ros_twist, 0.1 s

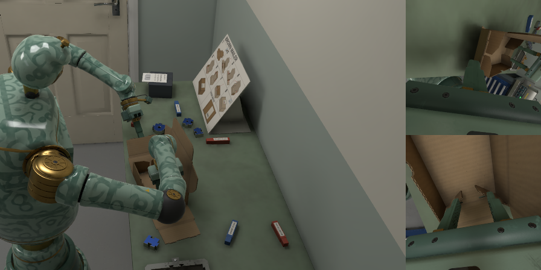R 450 -84 70, 13 0 -99, 99 -2 13, 51. L 449 216 84, 10 -70 -71, -1 -71 70, 0. Base. Camera 4 -1158 1245, 36 70 -62, 91 -41 8

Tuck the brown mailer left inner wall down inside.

right_twist: {linear: {x: 0.000, y: 0.000, z: 0.000}, angular: {x: 0.00, y: 0.00, z: 0.00}}
right_gripper: {position: 0.051}
left_twist: {linear: {x: 0.009, y: -0.125, z: 0.104}, angular: {x: 0.33, y: -0.14, z: 0.14}}
left_gripper: {position: 0.000}
cmd_vel: {linear: {x: 0.000, y: 0.000}, angular: {z: 0.00}}
